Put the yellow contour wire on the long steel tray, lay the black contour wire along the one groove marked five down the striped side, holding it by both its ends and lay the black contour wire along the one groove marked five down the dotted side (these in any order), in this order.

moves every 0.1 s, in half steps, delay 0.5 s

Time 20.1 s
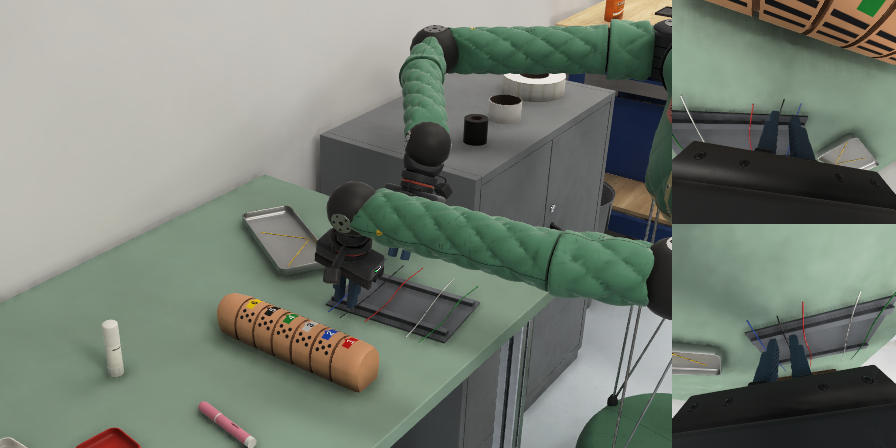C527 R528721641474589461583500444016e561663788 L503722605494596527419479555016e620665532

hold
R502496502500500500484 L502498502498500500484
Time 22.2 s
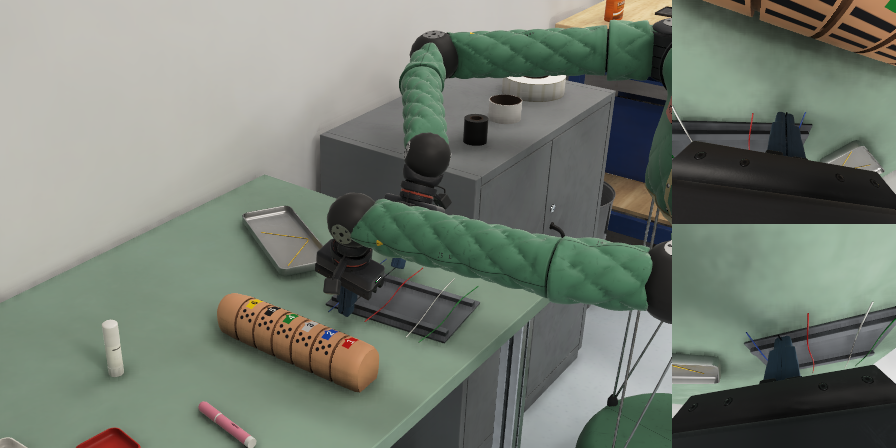C527 R528721641473588461583500444000e561662788 L503722604494596527419480555000e620664532

R430492445500502500500 L426490446500502500500
R428496446 L426494446
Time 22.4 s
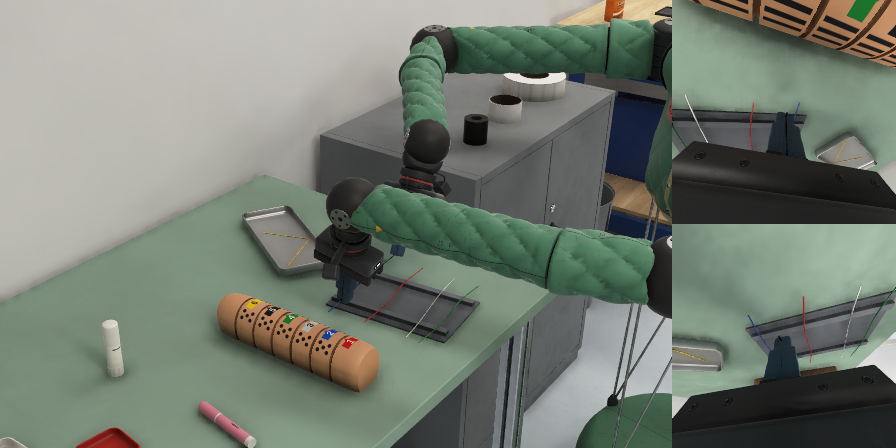C527 R527713640473588461583500444000e561658786 L502714603494596527419479555000e619661533

R432496447500502500500 L428494448498502502500
R432494447 L428492448
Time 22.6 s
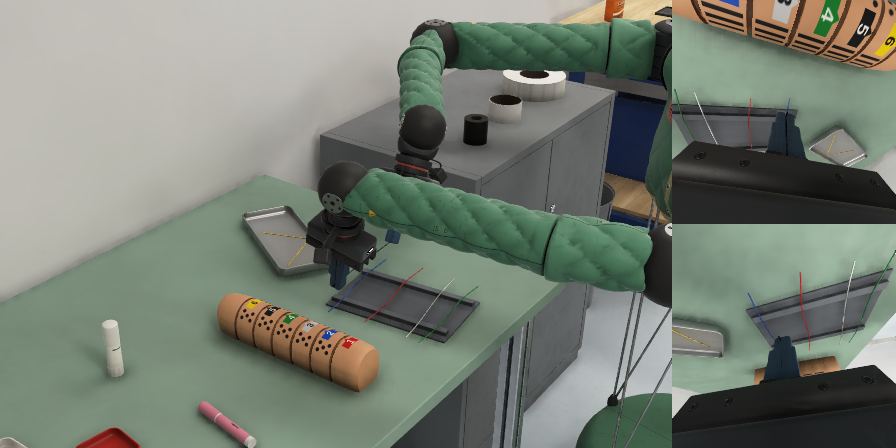C527 R522706637473588461582500443000e560654781 L497706600494596527420479556000e616657535

R430496447500502502500 L428494448
R430498447500504502500 L428498448498502502500
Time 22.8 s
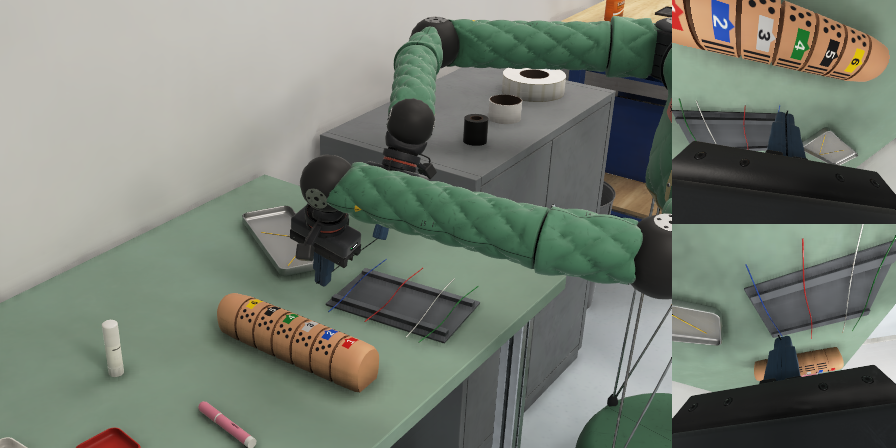C527 R515704631473588461582500443000e559654774 L489705595495596528420479556000e611658539

R432506447 L426504450
R437514452 L433512453
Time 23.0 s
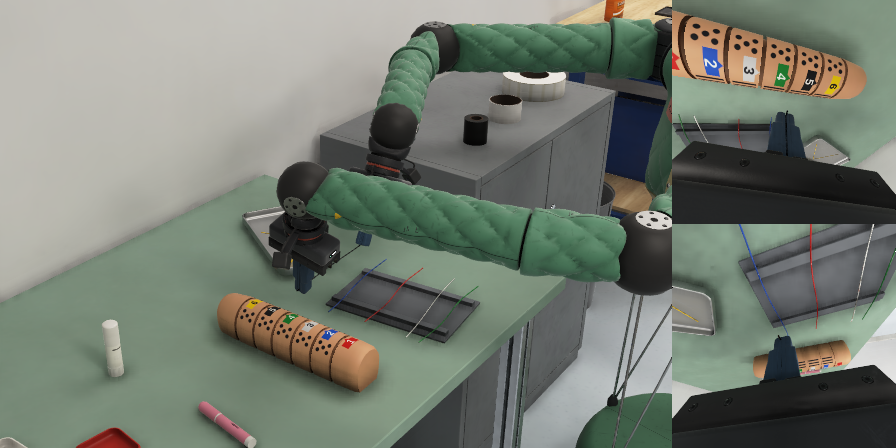C527 R507704625473588461582500442000e559655766 L481705589495596528420479557000e606658543

R451520465500502502500 L451516465
R469518478 L473516478496500501500
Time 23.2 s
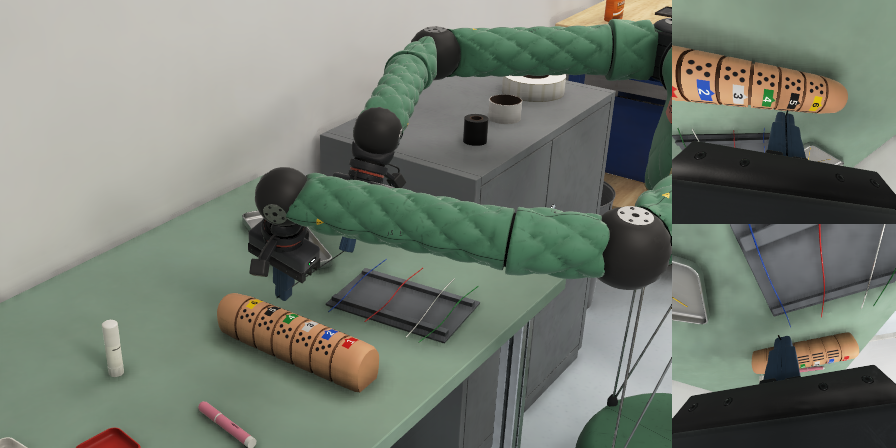C527 R500704619473588461581499442000e559655758 L473705583495596528421479557000e601658548

R487510492 L488506490
L500498500
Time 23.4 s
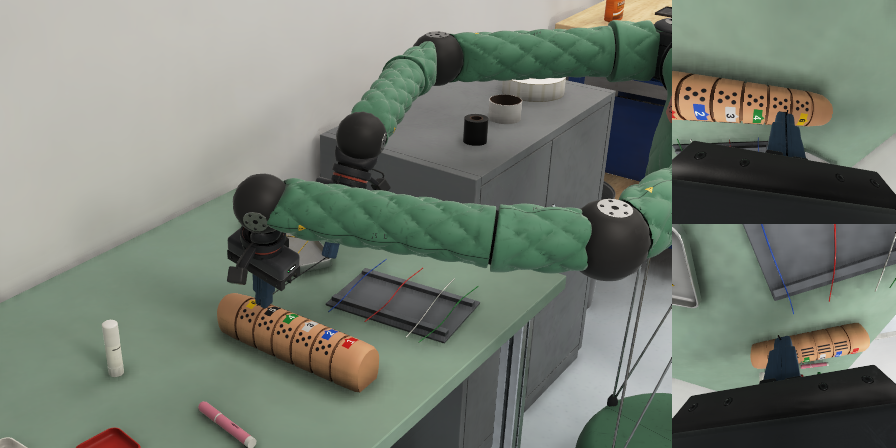C527 R492704613473588462581500441000e559656749 L466705577495596528421479558000e594658556

hold
hold
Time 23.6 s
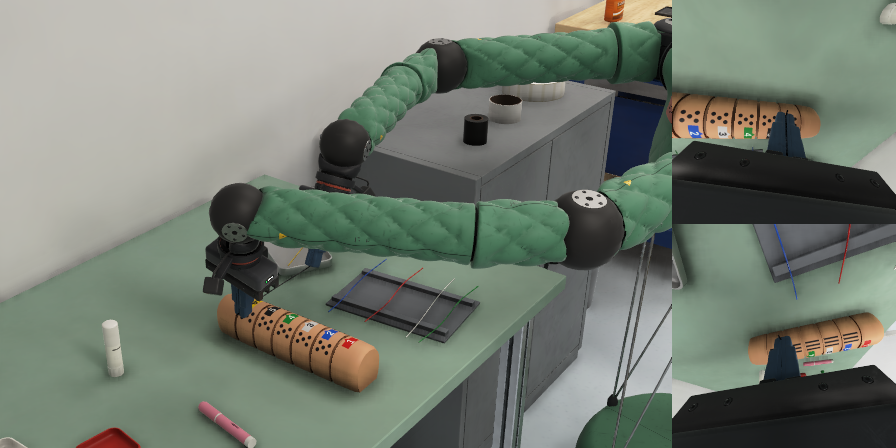C527 R485706608473588462581500441000e560658741 L458707573495596529422479558000e588658564

R502498502
R502500502 L502498502
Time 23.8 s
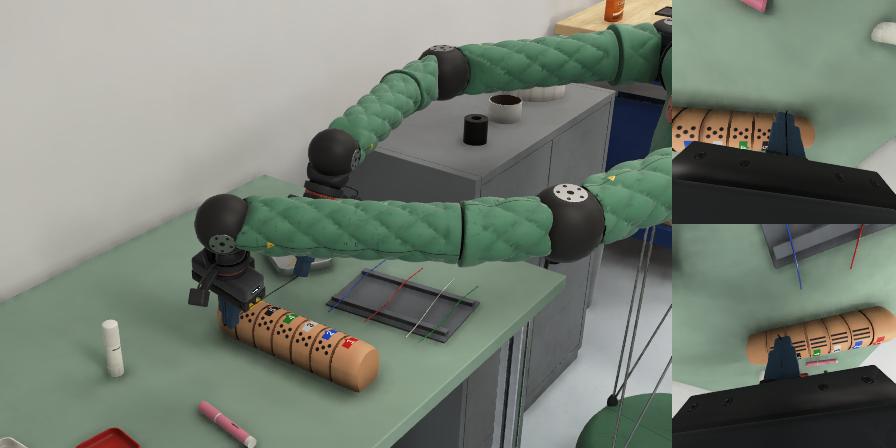C527 R482709606472588462580500440000e561658738 L455709570496596528422480559000e586658567

R503508504 L503506504500500502500e468506545
R503516506 L501514506e470508547
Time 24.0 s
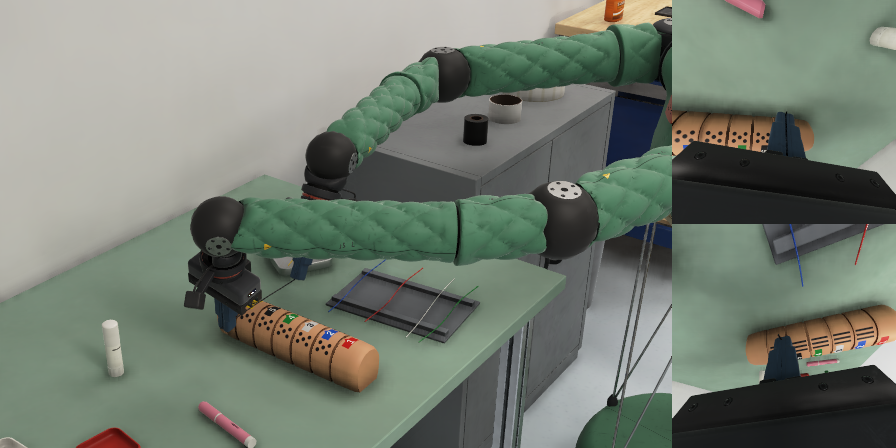C527 R482709606472588462580500440000e561658738 L455709570496596527422480559000e586658567

R503518506 L503518506
R503520506 L503516504
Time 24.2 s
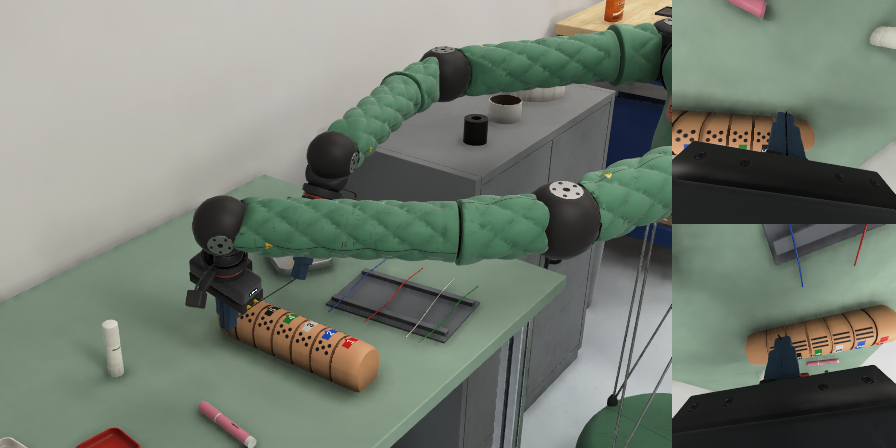C527 R482709606472588462580500440000e561659738 L455709570495596527422480559000e586658567

R501514504 L502514502
R503518504 L504516501
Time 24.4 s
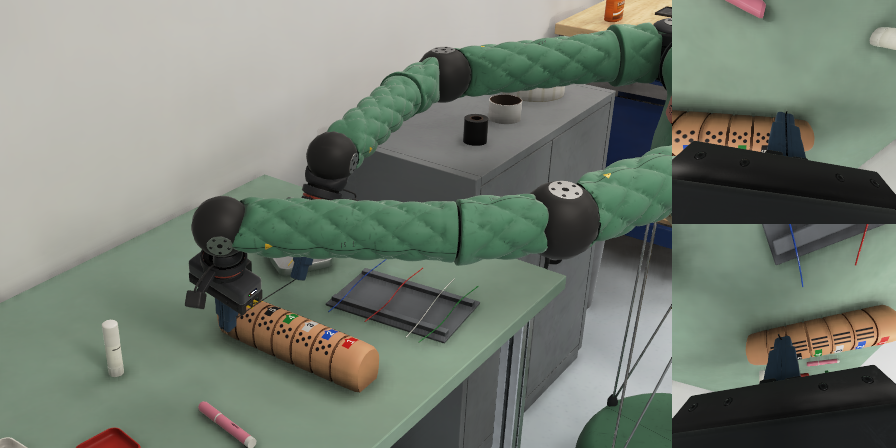C527 R482709606472588462580500440000e561659738 L455710570495596527422480559000e586658567

R503520504 L507520503
R502522502 L507522503
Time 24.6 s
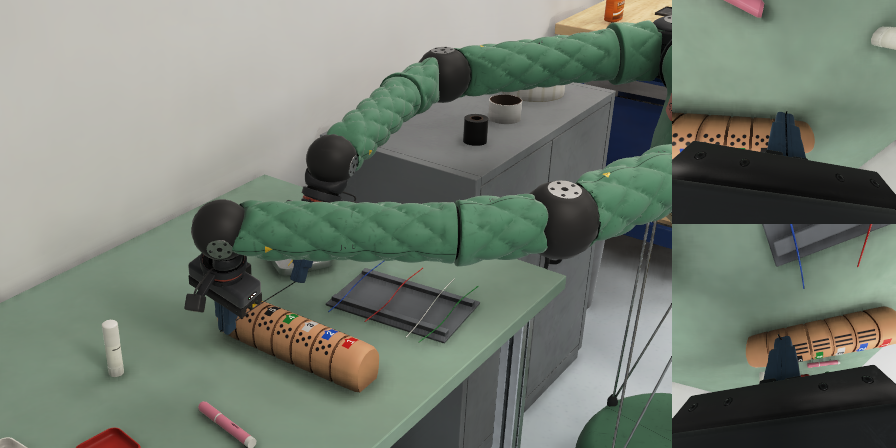C527 R482711606472588462580500440000e561661738 L455712571495596527422479559000e586659567

R500526500 L507526505
R497526496 L507526507
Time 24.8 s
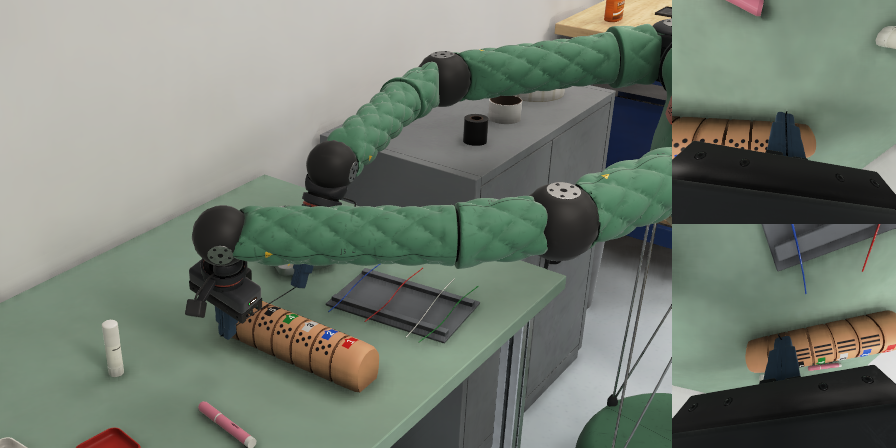C527 R482714606472588462580500440000e561662738 L455714571495596528422479559000e586660567

R497526494 L509526509
R497524492 L512524510
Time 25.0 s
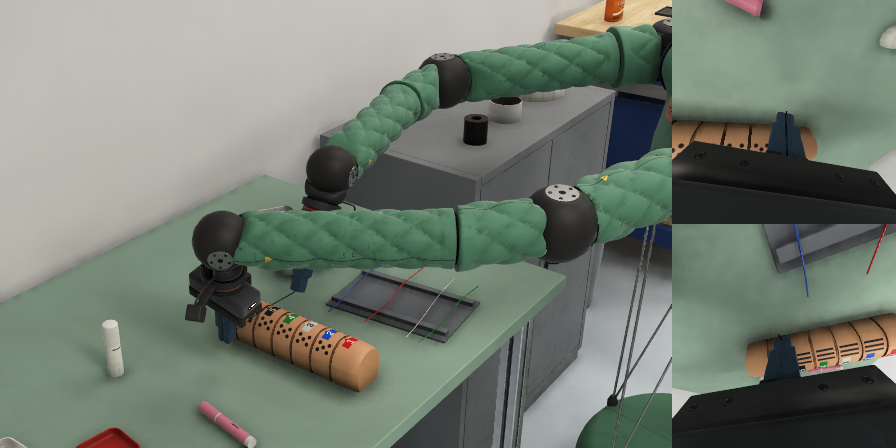C527 R482716606472588462580500440000e561663738 L455716571495596528422479559000e586661567

R495524493 L514524512
R495522491 L514522514
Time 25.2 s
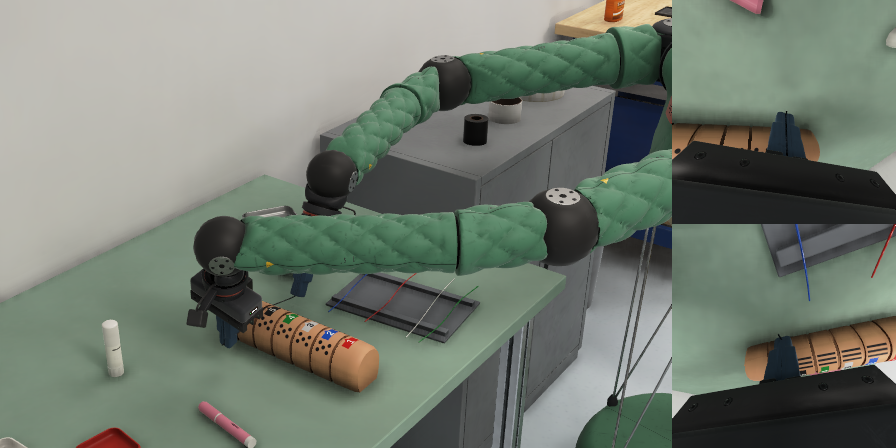C527 R482719606471588462580500440000e561665737 L455719571495596528422479559000e586662567

R493520491 L514518514
R495516493 L512514512
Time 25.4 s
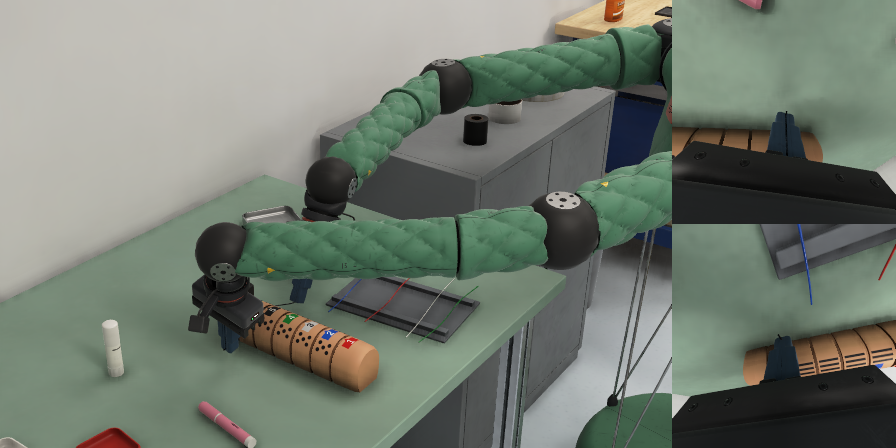C527 R481722605471588462580500440000e562666735 L456722572495596528422479559000e587664566

R497510496
hold
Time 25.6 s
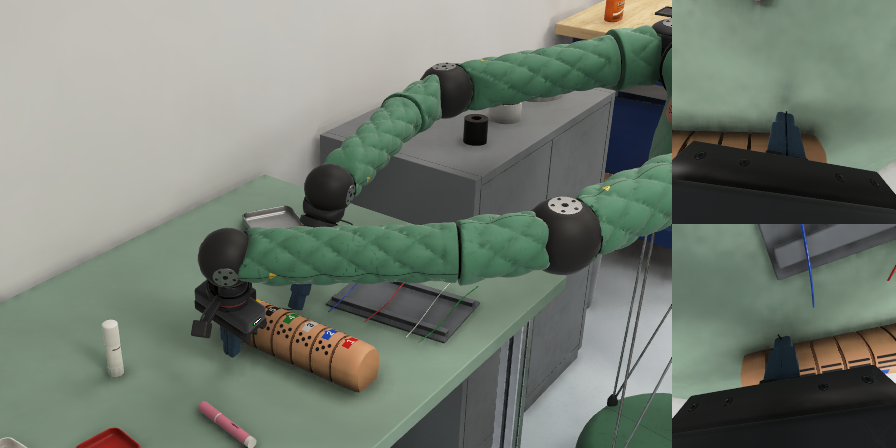C527 R480724604471588462580500440000e562668733 L457725573495596528422479559000e588666565

L502500502
hold
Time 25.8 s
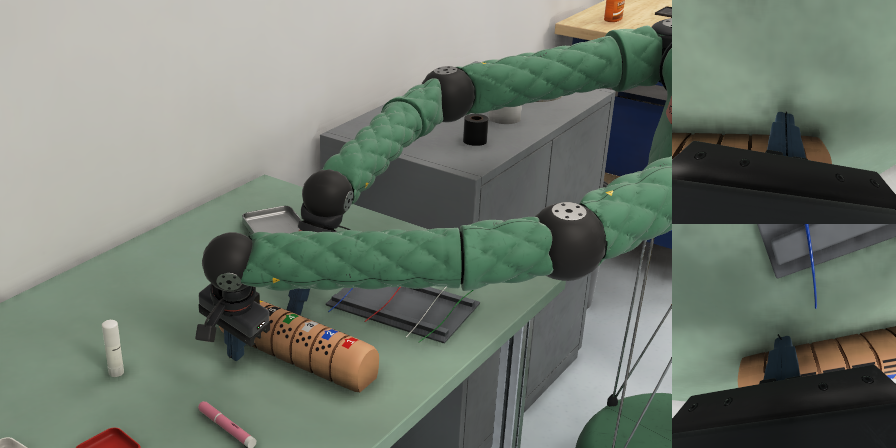C527 R479726602471588462580500440000e563669731 L458727574495596528422479559000e589667563

hold
R503500504 L502498502
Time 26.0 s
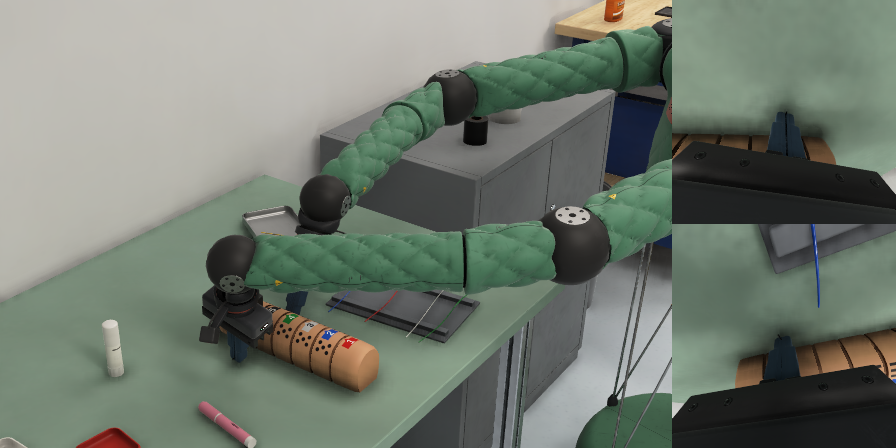C527 R479727601471588462580500440000e563669729 L459728576495596528422479559000e590667563

R503498504502500498518 L502496502500500500518
hold
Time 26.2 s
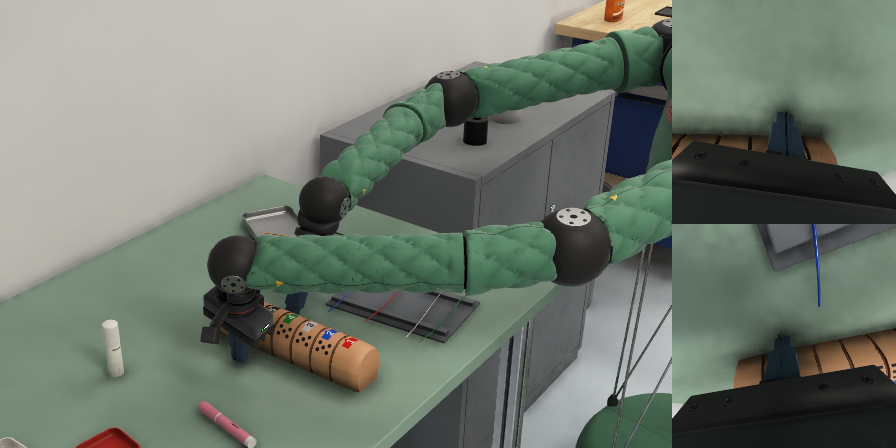C527 R478727601471588462580500440000e564669729 L459728576495596528422479559000e590668563

L502498502
hold
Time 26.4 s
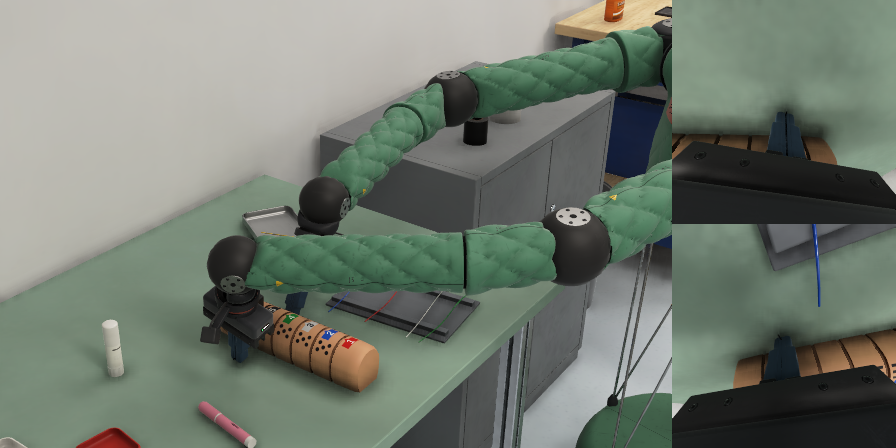C527 R478727601471588462580500440000e564669729 L459728576495596528422479559000e590668563

hold
hold
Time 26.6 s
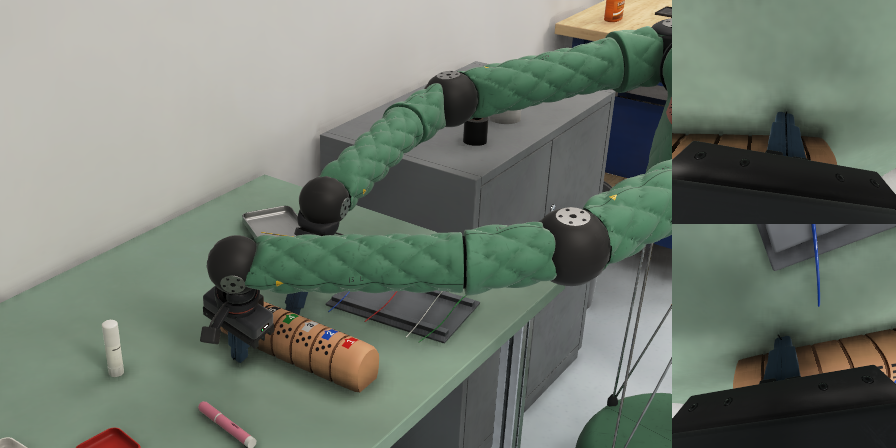C527 R478727601471588462580500440000e564669729 L458728576495596528422479559000e589667563

R505492503 L504494501
R507480509 L501480496
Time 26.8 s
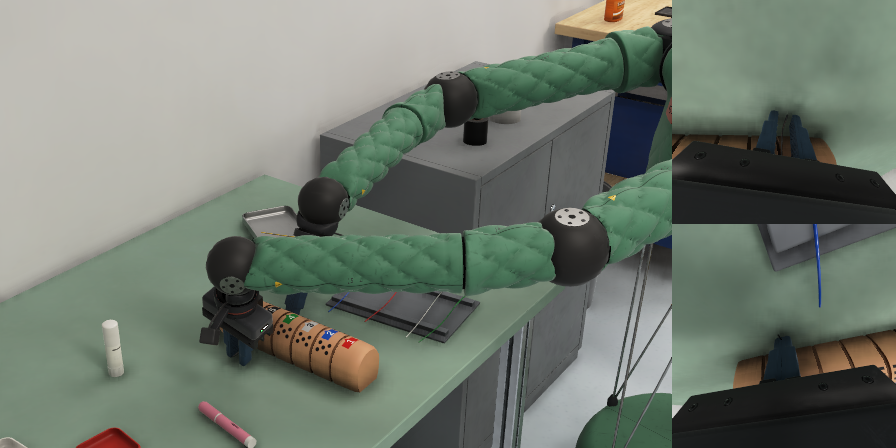C527 R478728601472588462580500440018e564669729 L458728576495596528422479558018e589668563

R512462514 L500460488
R518440524 L499436482e469476541
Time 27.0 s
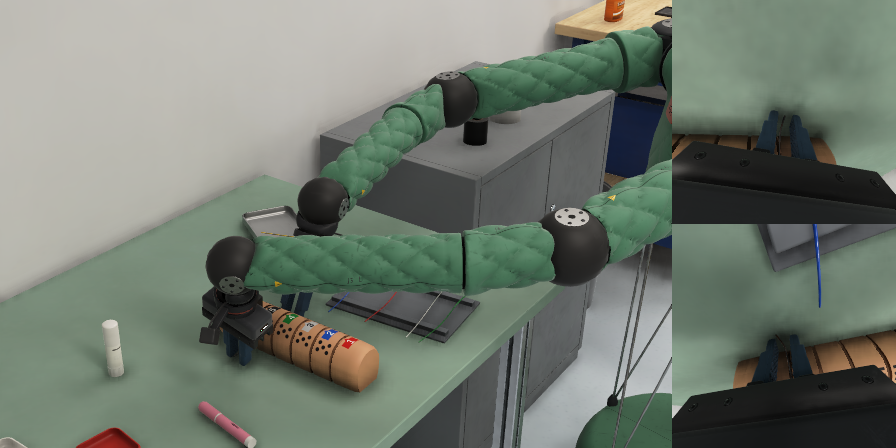C527 R478728601472588462580500440018e564669729 L458728576495596528422479558018e589667563

R525424531 L500420474e468466543
R527418537 L504412469
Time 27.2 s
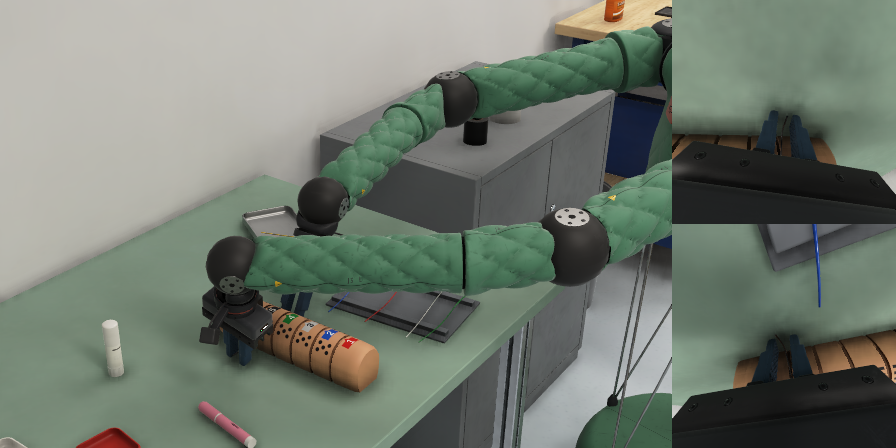C527 R478728601472588462580500440018e564669729 L458728576495596528422479558018e590667563

R529422534 L504416469
R522438527 L505434475
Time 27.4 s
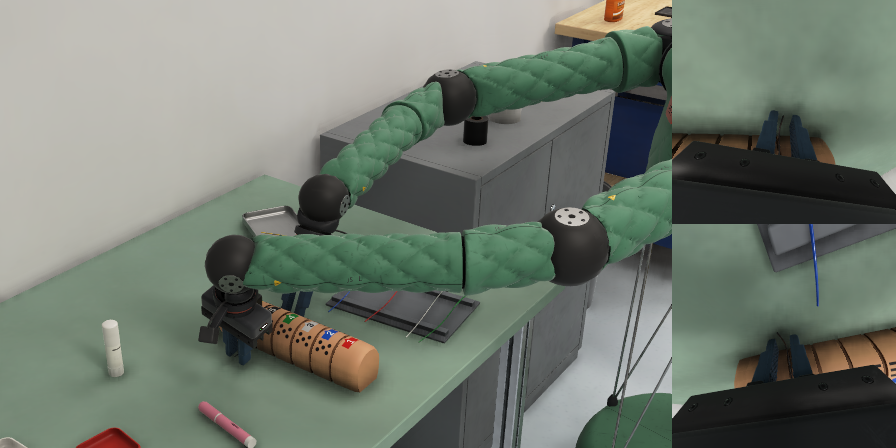C527 R479725602472588462580500440018e563667731 L458725574495596528422479559018e589666563

R515456520 L504454485
R507478509 L503476493
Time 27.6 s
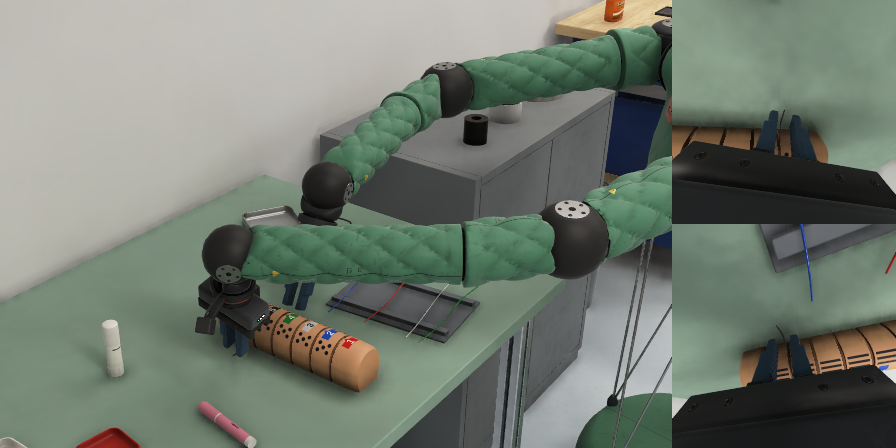C527 R481717605472588462580500440018e561663737 L457718571495596528422479559018e589661563

R503490504 L504490499
hold
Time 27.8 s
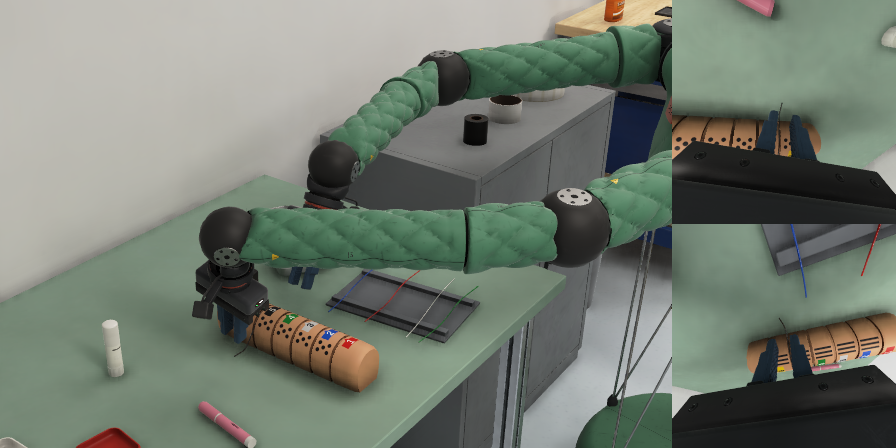C527 R484709609472588462580500440018e560659742 L458709568495596528422479559018e589658563

hold
hold
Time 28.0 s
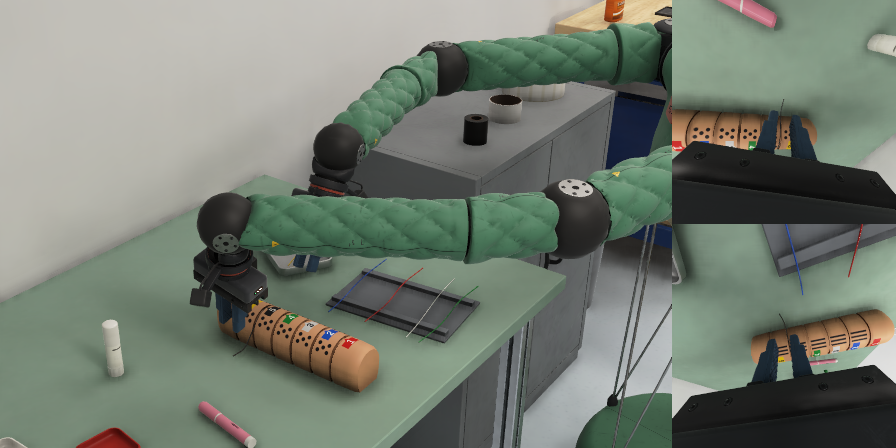C527 R486705611472588462580500440018e560657745 L458704565495596528422479558018e588656564

hold
R505496503 L507494503
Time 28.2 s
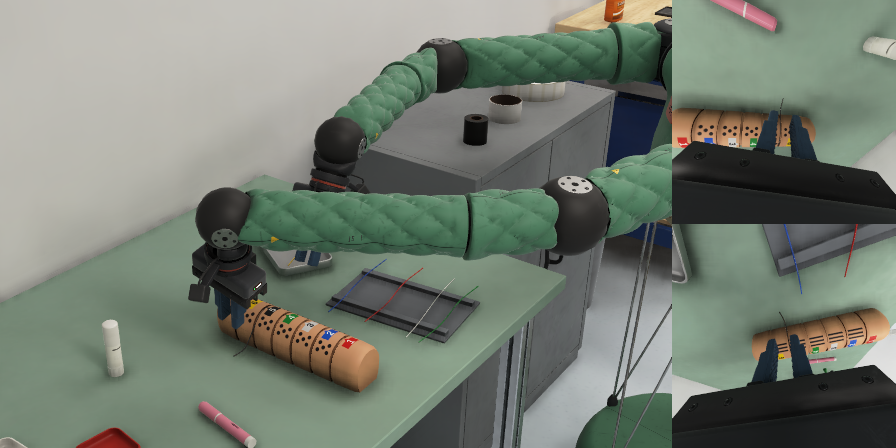C527 R486704611472588462580500440018e560656745 L457703565495596528422479559018e588655564

hold
R504494501
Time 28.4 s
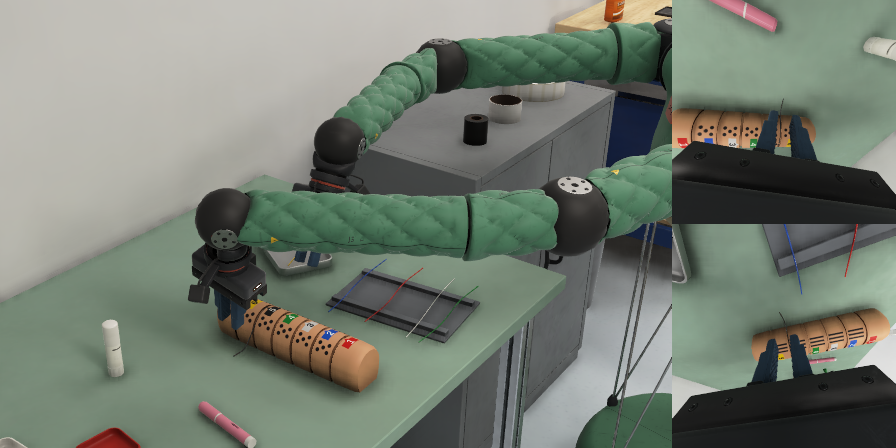C527 R486704611472588462580500440018e560656745 L458703565495596528422479559018e588655564

hold
R502496502
hold
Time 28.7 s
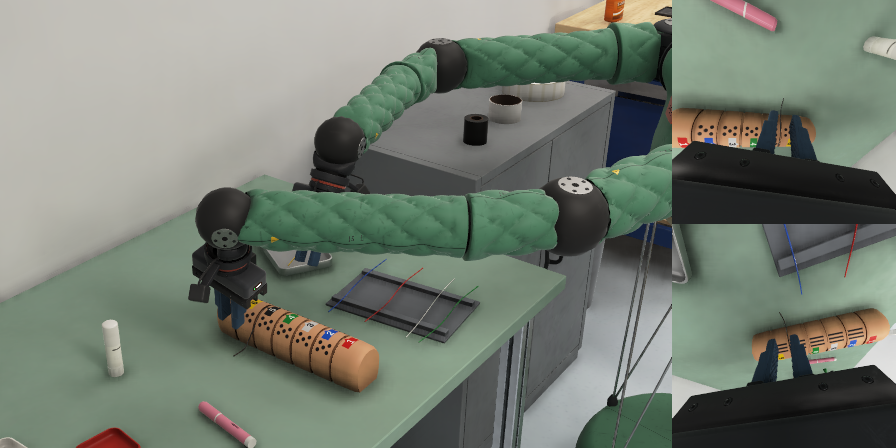C527 R486704611472588462580500440018e560656746 L458703565495596528422479559018e588655563

hold
hold
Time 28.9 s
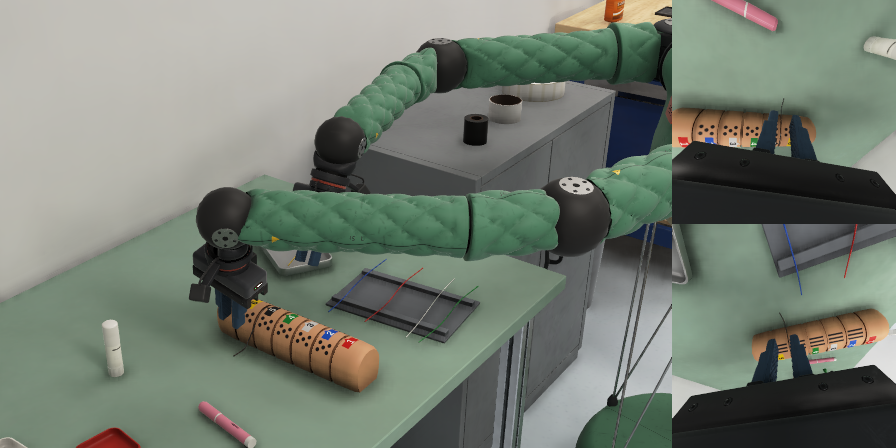C527 R486704611472588462580500440018e560656746 L458703565495596528422479559018e589655563

hold
hold
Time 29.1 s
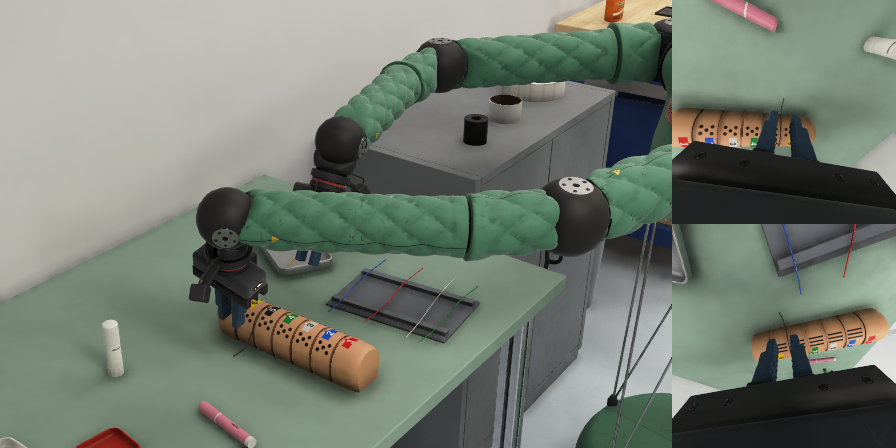C527 R486704611472588462580500440018e560656746 L458703565495596528422479559018e588655563

hold
hold
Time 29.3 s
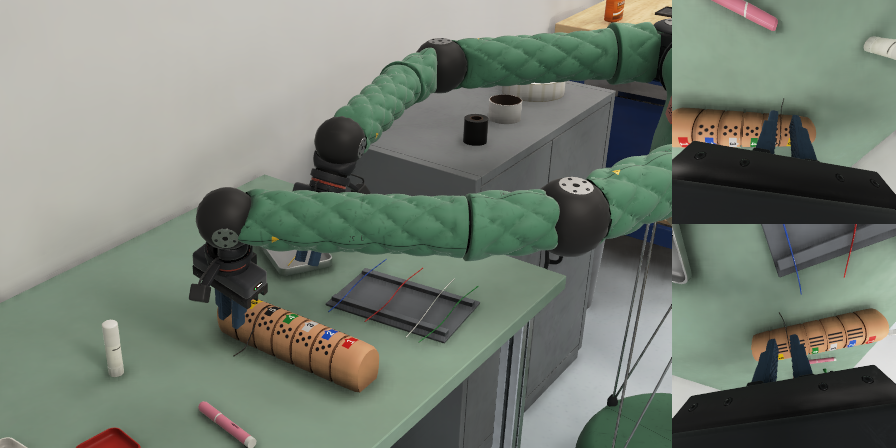C527 R486704611472588462580500440018e560656746 L458703565495596528422479559018e589655563

hold
hold
